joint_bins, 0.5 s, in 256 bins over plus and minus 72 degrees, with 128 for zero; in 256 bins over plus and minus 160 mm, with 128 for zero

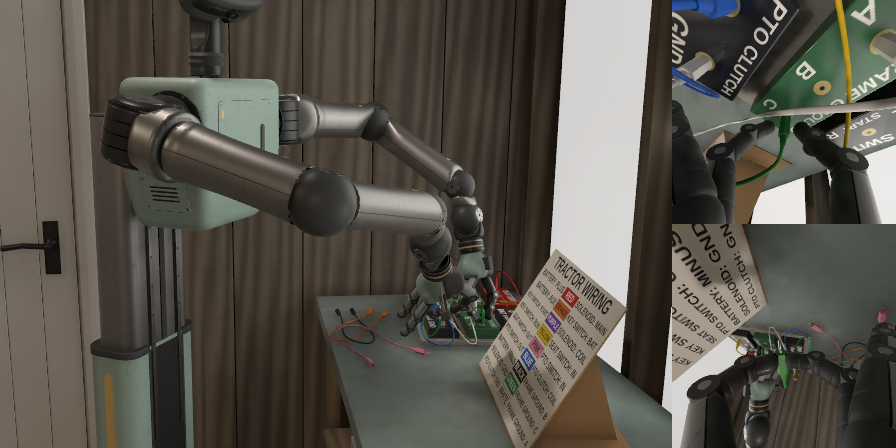R joints 76 11 -97 89 -41 -3 -43, 489 200 148, 1 64 -77, -91 -32 -27, 6, tips 0 -15 129, 23 94 137, 0 9 132, -23 92 138. L joints 92 75 -123 92 -41 7 -14, 506 475 68, 24 -21 -95, 52 85 -6, 20, tips 0 19 145, 23 -101 131, 0 -18 147, -23 -101 130. Torso joints 859. Base. Camera 824 -1216 606, -37 91 -19, 92 38 1

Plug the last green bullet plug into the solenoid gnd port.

128 128 128 128 128 128 128 4 128 128 128 128 128 128 128 128 128 128 128 128 128 129 128 128 129 129 127 36 128 127 128 128 128 127 128 129 128 128 128 128 128 128 128 128
